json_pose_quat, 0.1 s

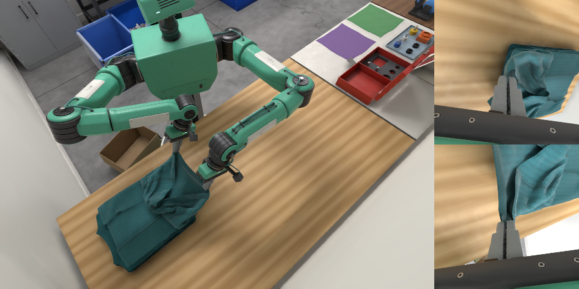R 444 -112 1012, 16 -40 -90, 35 -83 43, 2. L 637 -38 1013, 15 -40 -91, 34 -84 42, 2. Base. Camera 1004 -48 1900, -51 9 -86, 29 95 -7
{"right": {"position": [0.444, -0.112, 1.012], "rotation": [0.216, 0.957, 0.191, 0.043], "gripper": 0.002}, "left": {"position": [0.637, -0.038, 1.013], "rotation": [0.214, 0.959, 0.184, 0.039], "gripper": 0.002}, "base": [0.000, 0.000, 0.000]}

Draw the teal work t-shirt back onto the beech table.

{"right": {"position": [0.432, -0.085, 1.006], "rotation": [0.219, 0.956, 0.191, 0.042], "gripper": 0.001}, "left": {"position": [0.626, -0.011, 1.007], "rotation": [0.220, 0.957, 0.184, 0.042], "gripper": 0.001}, "base": [0.000, 0.000, 0.001]}
